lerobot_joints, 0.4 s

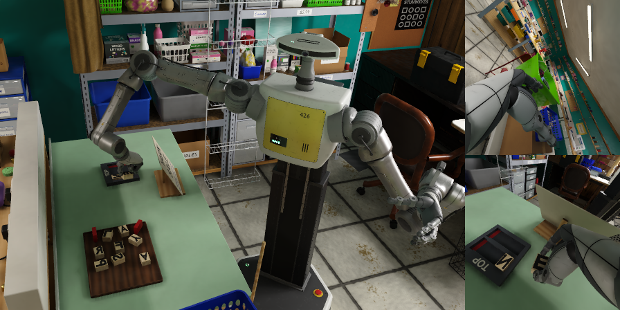R joints 60 99 -110 88 -73 73 29, 270 -650 101, -4 -35 -94, -86 49 -15, 23, tips 14 23 134, 16 76 135, 7 49 68, -11 47 60. L joints -3 36 50 128 -109 60 -88, 483 437 469, 74 -67 12, -67 -70 24, 104, tips 9 10 133, 25 -112 135, 6 -113 135, -11 -113 131. Torso joints 790. Base. Camera 1507 388 1199, -77 -35 -53, -44 90 6
{"right_j1.pos": 60.4, "right_j2.pos": 99.1, "right_j3.pos": -110.4, "right_j4.pos": 88.2, "right_j5.pos": -72.8, "right_j6.pos": 73.2, "right_j7.pos": 29.2, "right_grip.pos": 22, "right_thumb_x.pos": 14.0, "right_thumb_y.pos": 22.8, "right_thumb_z.pos": 133.9, "right_index_x.pos": 16.1, "right_index_y.pos": 75.8, "right_index_z.pos": 135.2, "right_middle_x.pos": 7.1, "right_middle_y.pos": 48.6, "right_middle_z.pos": 67.6, "right_ring_x.pos": -10.6, "right_ring_y.pos": 46.8, "right_ring_z.pos": 60.4, "left_j1.pos": -3.4, "left_j2.pos": 36.1, "left_j3.pos": 49.6, "left_j4.pos": 127.5, "left_j5.pos": -108.9, "left_j6.pos": 60.1, "left_j7.pos": -87.9, "left_grip.pos": 100, "left_thumb_x.pos": 8.8, "left_thumb_y.pos": 9.9, "left_thumb_z.pos": 133.1, "left_index_x.pos": 24.9, "left_index_y.pos": -112.5, "left_index_z.pos": 134.8, "left_middle_x.pos": 6.5, "left_middle_y.pos": -112.5, "left_middle_z.pos": 135.3, "left_ring_x.pos": -11.4, "left_ring_y.pos": -113.3, "left_ring_z.pos": 131.3, "t1.pos": 789.5, "forward.pos": 0.0, "left.pos": 0.0, "turn_left.pos": 0.0}

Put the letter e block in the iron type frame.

{"right_j1.pos": 53.5, "right_j2.pos": 97.8, "right_j3.pos": -116.3, "right_j4.pos": 76.7, "right_j5.pos": -65.0, "right_j6.pos": 73.4, "right_j7.pos": 20.8, "right_grip.pos": 8, "right_thumb_x.pos": 15.0, "right_thumb_y.pos": 35.8, "right_thumb_z.pos": 130.9, "right_index_x.pos": 17.7, "right_index_y.pos": 63.1, "right_index_z.pos": 132.4, "right_middle_x.pos": 7.1, "right_middle_y.pos": 47.9, "right_middle_z.pos": 68.1, "right_ring_x.pos": -10.6, "right_ring_y.pos": 46.9, "right_ring_z.pos": 60.4, "left_j1.pos": -3.4, "left_j2.pos": 36.0, "left_j3.pos": 49.5, "left_j4.pos": 127.4, "left_j5.pos": -109.0, "left_j6.pos": 60.0, "left_j7.pos": -88.0, "left_grip.pos": 100, "left_thumb_x.pos": 8.8, "left_thumb_y.pos": 9.9, "left_thumb_z.pos": 133.1, "left_index_x.pos": 24.9, "left_index_y.pos": -112.5, "left_index_z.pos": 134.8, "left_middle_x.pos": 6.5, "left_middle_y.pos": -112.5, "left_middle_z.pos": 135.3, "left_ring_x.pos": -11.4, "left_ring_y.pos": -113.3, "left_ring_z.pos": 131.3, "t1.pos": 790.6, "forward.pos": 0.0, "left.pos": 0.0, "turn_left.pos": 0.0}
